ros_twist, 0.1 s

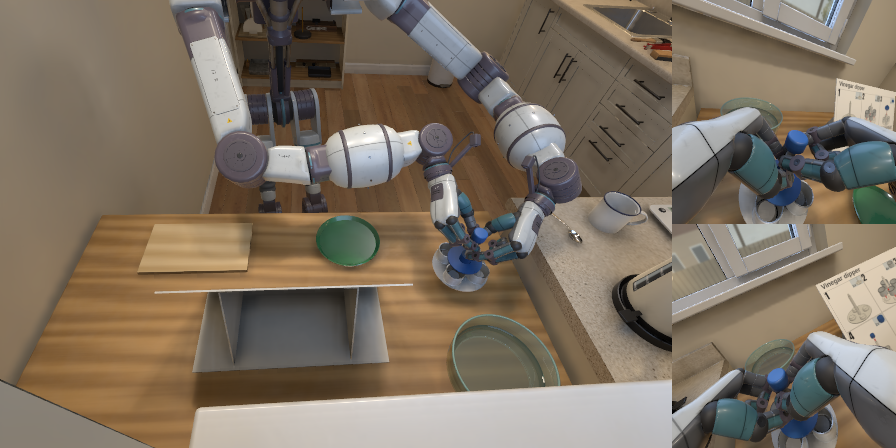R 700 310 160, 59 52 -61, 66 -75 -1, 0, tips 22 44 152, 24 70 154, 9 56 79. L 704 317 129, -23 -69 -68, -95 32 -1, 2, tips 22 -42 152, 24 -71 154, 9 -56 78. Base. Camera 1060 -165 761, -61 23 -76, 28 96 6

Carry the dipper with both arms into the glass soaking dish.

right_twist: {linear: {x: 0.139, y: -0.037, z: 0.123}, angular: {x: 0.02, y: -0.01, z: 0.13}}
right_gripper: {position: 0.000}
right_thumb: {thumb_x: 0.000, thumb_y: 0.000, thumb_z: 0.000}
right_index: {index_x: 0.000, index_y: 0.000, index_z: 0.000}
right_middle: {middle_x: 0.000, middle_y: 0.000, middle_z: 0.000}
left_twist: {linear: {x: 0.136, y: -0.032, z: 0.135}, angular: {x: 0.00, y: 0.00, z: 0.17}}
left_gripper: {position: 0.000}
left_thumb: {thumb_x: 0.000, thumb_y: -0.023, thumb_z: -0.002}
left_index: {index_x: -0.002, index_y: 0.020, index_z: -0.010}
left_middle: {middle_x: 0.000, middle_y: 0.000, middle_z: 0.000}
cmd_vel: {linear: {x: 0.000, y: 0.000}, angular: {z: 0.00}}
